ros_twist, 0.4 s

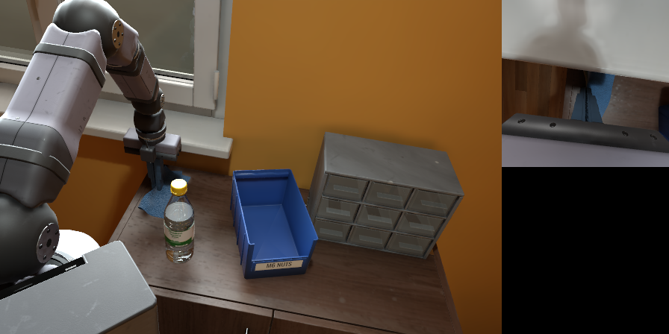R 411 -344 23, 6 -7 -100, -71 -71 0, 2. Camera -328 -14 738, 59 -52 -62, -59 -80 10

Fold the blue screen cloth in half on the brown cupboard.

twist: {linear: {x: 0.003, y: 0.000, z: -0.005}, angular: {x: 0.00, y: 0.00, z: 0.00}}
gripper: {position: 0.000}
